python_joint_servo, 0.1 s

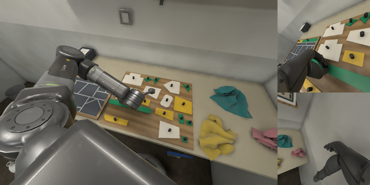R joints 159 58 -104 75 -95 115 -145, 349 -465 622, 0 0 -100, 87 -50 0, 96, tips 15 -12 123, 21 106 124, 4 106 125, -13 107 122, -28 104 102. L joints 75 54 -110 134 41 -106 149, 309 274 47, 0 0 -100, -47 -88 0, 5, tips 15 -35 124, 25 -54 126, 6 -57 125, -9 -40 60, -21 -39 54. Torso joints 365. Base. Head 33 52. Camera 56 40 600, 51 34 -79, 55 -84 0
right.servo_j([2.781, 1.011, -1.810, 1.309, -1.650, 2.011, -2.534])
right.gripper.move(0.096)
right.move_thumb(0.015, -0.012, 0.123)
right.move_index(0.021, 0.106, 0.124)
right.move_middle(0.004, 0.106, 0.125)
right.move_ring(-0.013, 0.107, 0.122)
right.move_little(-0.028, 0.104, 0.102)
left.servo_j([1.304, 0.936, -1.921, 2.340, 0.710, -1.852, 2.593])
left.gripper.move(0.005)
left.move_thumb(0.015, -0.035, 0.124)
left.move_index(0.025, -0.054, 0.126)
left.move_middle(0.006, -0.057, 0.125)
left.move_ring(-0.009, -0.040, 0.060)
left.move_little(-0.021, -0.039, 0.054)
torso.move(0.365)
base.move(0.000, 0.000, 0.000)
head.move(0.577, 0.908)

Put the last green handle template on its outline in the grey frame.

right.servo_j([2.781, 1.015, -1.810, 1.317, -1.649, 2.011, -2.530])
left.servo_j([1.379, 1.116, -1.929, 2.388, 0.699, -1.787, 2.460])
left.gripper.move(0.000)
left.move_thumb(0.016, -0.045, 0.121)
left.move_index(0.022, -0.049, 0.124)
left.move_middle(0.006, -0.052, 0.123)
left.move_ring(-0.010, -0.040, 0.058)
left.move_little(-0.021, -0.040, 0.052)
torso.move(0.367)
